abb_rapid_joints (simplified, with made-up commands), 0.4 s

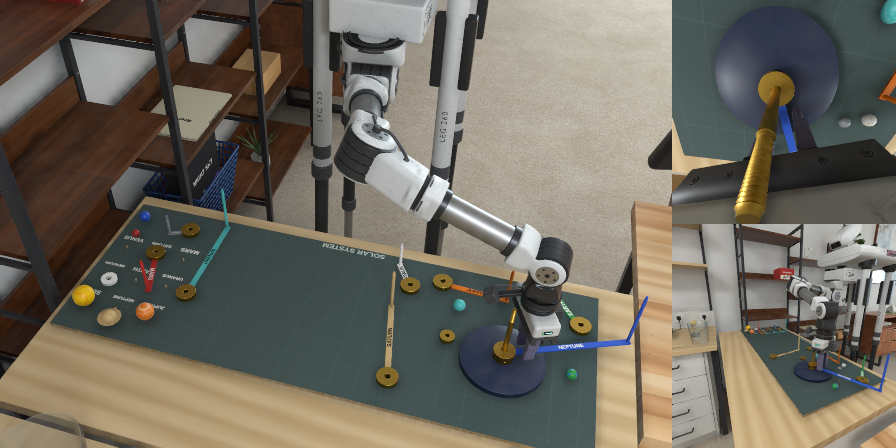R joints -7 101 -111 83 -75 71 152, 654 414 51, 0 0 -100, -92 -39 0, 24. Torso joints 641. Base. Camera 1542 305 1086, -72 -21 -66, -29 96 0
MoveAbsJ [-6.7,101.5,-110.8,82.6,-75.1,71.4,151.8], v10, fine, tool0;
g_MoveTo 24.2;
Set_torso [641.4];
Set_base [0.0,0.0,0.0];

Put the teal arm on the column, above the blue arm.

MoveAbsJ [-5.6,106.5,-106.8,83.0,-71.0,76.1,150.8], v200, fine, tool0;
Set_base [0.0,0.1,0.0];
